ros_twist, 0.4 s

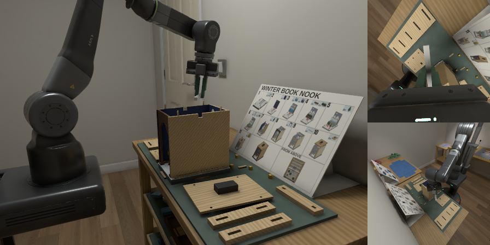R 559 95 243, -10 8 -99, 78 -62 -13, 12. Base. Camera 143 -770 377, 36 90 -24, 92 -38 -3

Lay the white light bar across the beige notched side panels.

twist: {linear: {x: -0.122, y: -0.185, z: 0.034}, angular: {x: 0.06, y: 0.12, z: 1.02}}
gripper: {position: 0.000}
cmd_vel: {linear: {x: 0.000, y: 0.000}, angular: {z: 0.000}}
